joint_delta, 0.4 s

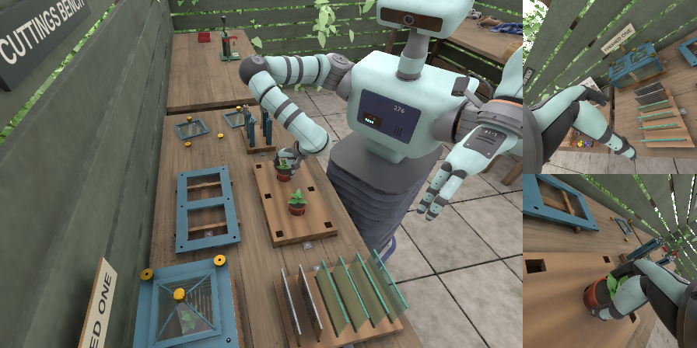R joints 106 47 -99 123 -133 128 -39, 384 -168 64, 0 0 -100, 0 -100 0, 48, tips 13 9 105, 20 70 106, 5 71 105. L joints 111 84 -58 107 127 -112 86, 497 258 379, 0 0 -100, -100 0 0, 81, tips 13 10 103, 18 -89 104, 3 -90 105. Torso joints 197. Base. Camera 890 278 690, -48 -54 -69, -74 67 -1

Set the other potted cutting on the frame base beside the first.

R500500500500500500500508t500496500i500504500m500504500 B500500500
